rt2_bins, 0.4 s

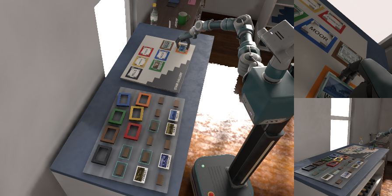R 226 -769 28, 0 0 -100, 89 -45 0, 49, tips 15 12 124, 24 76 125, 6 76 125, -10 43 56, -22 42 51. Base. Camera 672 680 1144, -8 -65 -75, -99 11 1

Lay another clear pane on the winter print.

0 128 127 128 128 128 128 104 127 118 128 128 135 128 128 134 128 128 127 128 128 128 128 128 128 128
